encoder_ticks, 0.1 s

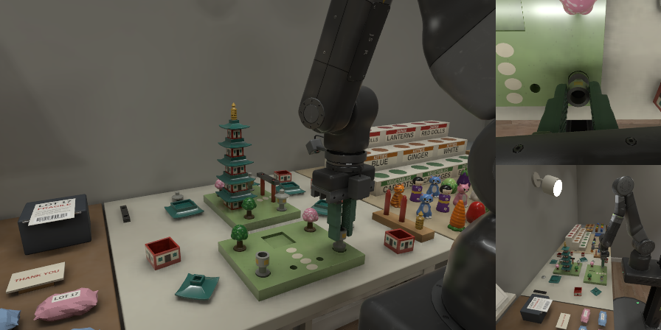R joints -14 34 127 0 19 10, 334 3 58, 0 0 -100, 8 -100 0, 22. Torso joints 474. Base. Camera -72 392 333, 86 -43 -26, -45 -89 -2
1885,2435,3499,2045,2259,2160,22,474,0,0,2048

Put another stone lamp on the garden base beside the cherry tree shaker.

1885,2450,3501,2044,2242,2161,35,474,0,0,2048
